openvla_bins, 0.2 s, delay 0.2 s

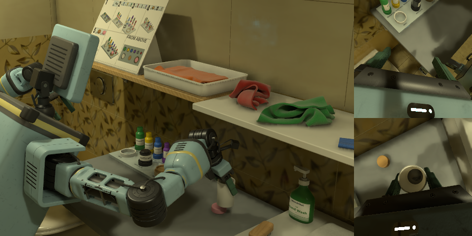R 165 226 1642, 42 76 49, 48 27 -83, 58. L -457 -19 2050, 59 80 8, -27 30 -91, 110. Base. Camera 832, 0 -95 -31

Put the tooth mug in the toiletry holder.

100 120 149 128 121 127 120 128 128 128 128 128 128 255 128 128 128
